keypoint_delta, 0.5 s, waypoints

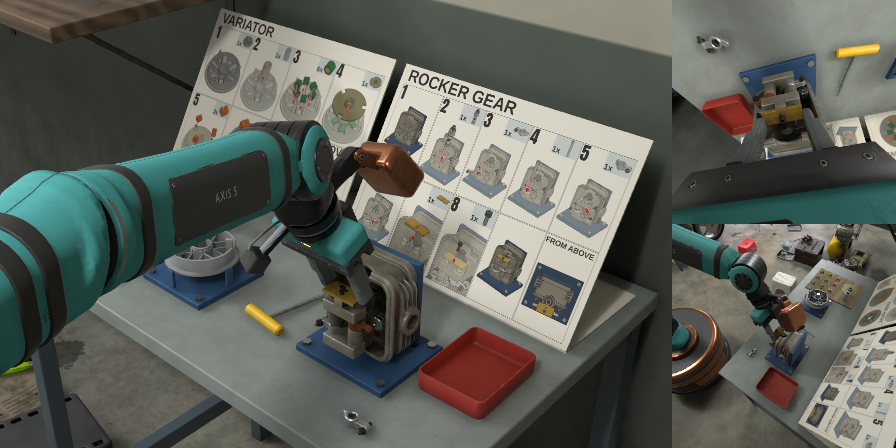R 13 625 955, 29 91 31, -74 0 68, 51. Camera 756, 0 49 87, 100 0 0

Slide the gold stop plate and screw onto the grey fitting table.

R457503485487504511500499498
